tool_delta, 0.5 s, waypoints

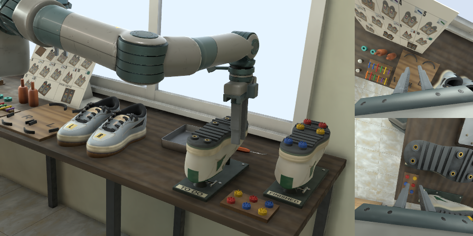R 196 442 1107, 6 100 -2, 48 -1 88, 31. L -479 377 1818, 0 100 -1, 100 0 -4, 28. Base. Camera 637, 2 33 94, 100 -6 0

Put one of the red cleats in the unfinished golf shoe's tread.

R494458612501507502500 L500501500500500500500 B500500500
